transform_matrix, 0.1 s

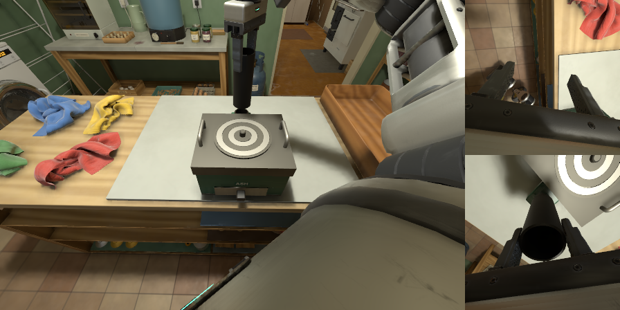R 476 -330 294, 1 0 -100, -42 91 0, 56. L 407 241 289, 26 0 -97, 62 -77 16, 81. Base. Head -34 50. Camera 104 -43 472, 53 -36 -77, -56 -83 0
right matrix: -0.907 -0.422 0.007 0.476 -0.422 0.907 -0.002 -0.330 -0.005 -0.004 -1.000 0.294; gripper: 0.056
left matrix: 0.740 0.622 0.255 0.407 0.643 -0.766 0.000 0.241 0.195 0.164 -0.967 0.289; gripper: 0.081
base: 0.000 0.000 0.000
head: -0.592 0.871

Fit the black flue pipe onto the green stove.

right matrix: -0.908 -0.419 0.006 0.476 -0.419 0.908 -0.002 -0.330 -0.005 -0.005 -1.000 0.291; gripper: 0.046
left matrix: 0.740 0.622 0.255 0.407 0.643 -0.766 0.000 0.241 0.196 0.164 -0.967 0.289
head: -0.590 0.871
